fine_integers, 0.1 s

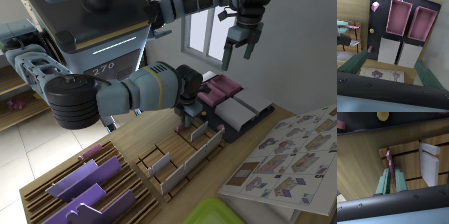R 461 77 804, 0 0 -100, 100 0 0, 13. L 495 292 999, 0 0 -100, 10 99 0, 110. Base. Camera 746 -237 1322, -53 43 -73, 66 75 -4
46133,7747,80437,-22238,-22175,-36,1292,49505,29231,99868,1598,31374,-65,11000,0,0,0

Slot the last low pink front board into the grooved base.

46080,7384,83080,-22579,-21839,-51,1879,49468,29232,99862,1598,31373,-65,11000,6,-2,-1
